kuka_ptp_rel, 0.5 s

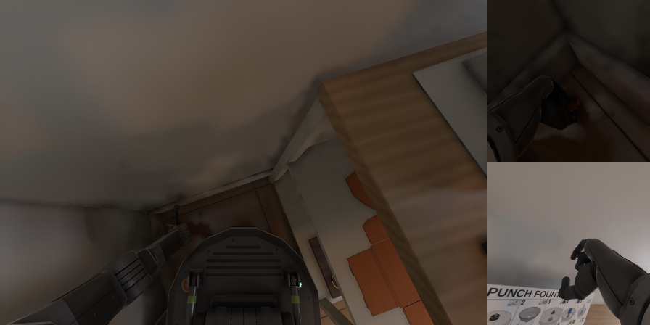R joints 145 53 -28 90 65 -116 18, 496 -400 1134, 50 0 -87, 87 0 50, 26, tips 16 19 106, 16 76 107, 6 44 74, -10 41 66, -21 39 60. L joints 30 10 -53 23 -16 -38 167, 259 306 22, 13 -17 -98, 14 -97 19, 13, tips 15 -27 124, 15 -66 125, 6 -43 74, -10 -40 65, -21 -39 59. Torso joints 21. Base. Head 0 46. Camera 299 -1 1007, 27 0 -96, 0 -100 0

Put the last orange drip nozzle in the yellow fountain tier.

R: GRIP(25.5)
L: PTP_REL {A1 0.41, A2 -0.55, A3 -0.17, A4 -2.16, A5 -0.66, A6 2.23, A7 1.08}
L: GRIP(14.2)
L: SET_thumb({thumb_x -0.1, thumb_y 2.2, thumb_z 0.1})
L: SET_index({index_x -0.1, index_y -2.4, index_z 0.1})
L: SET_middle({middle_x 0.1, middle_y 0.1, middle_z 0.9})
